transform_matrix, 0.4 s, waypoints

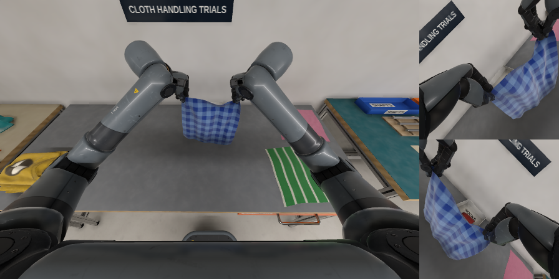R 589 -106 1124, 9 1 -100, 97 23 9, 0, tips 15 43 123, 24 48 124, 6 50 125, -13 48 121. L 596 101 1125, 9 -2 -100, -94 33 -10, 0, tips 16 -42 123, 24 -51 125, 6 -46 124, -13 -47 121. Base. Head 0 52. Camera 125 0 1461, 62 0 -79, 0 -100 0
right matrix: -0.233 0.969 0.086 0.589 0.972 0.233 0.014 -0.106 -0.007 0.086 -0.996 1.124; gripper: 0.000; thumb: 0.015 0.043 0.123; index: 0.024 0.048 0.124; middle: 0.006 0.050 0.125; ring: -0.013 0.048 0.121
left matrix: -0.334 -0.938 0.093 0.596 -0.943 0.333 -0.025 0.101 -0.007 -0.096 -0.995 1.125; gripper: 0.000; thumb: 0.016 -0.042 0.123; index: 0.024 -0.051 0.125; middle: 0.006 -0.046 0.124; ring: -0.013 -0.047 0.121
base: 0.000 0.000 0.000
head: -0.002 0.908

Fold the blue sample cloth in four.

right matrix: -0.232 0.969 0.085 0.588 0.973 0.232 0.012 -0.106 -0.008 0.085 -0.996 1.124; thumb: 0.022 0.078 0.104; index: 0.022 0.027 0.112; middle: 0.006 0.037 0.118
left matrix: -0.333 -0.938 0.093 0.595 -0.943 0.332 -0.025 0.102 -0.007 -0.096 -0.995 1.125; thumb: 0.022 -0.076 0.104; index: 0.022 -0.026 0.113; middle: 0.006 -0.037 0.118
head: 0.000 0.908
